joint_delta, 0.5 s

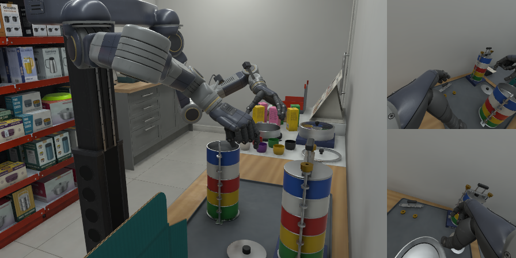R joints 29 87 -113 118 27 -75 125, 455 -46 272, 18 25 -95, 97 -23 12, 37, tips 15 10 125, 15 81 125, 6 44 74, -10 40 66, -22 39 60. L joints 59 24 -26 94 71 -97 -10, 449 256 288, -9 -71 -70, -97 21 -9, 96, tips 15 18 120, 21 -111 121, 4 -112 122, -12 -112 118, -28 -107 100. Torso joints 780. Base. Camera 660 -882 575, -38 88 -29, 92 39 -2

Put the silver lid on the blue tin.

R774368364424198730637483t501516498i501484498m500500498r500500499l501500498 L501499499500500500499500t501501500i500499501l499497498 B500500500
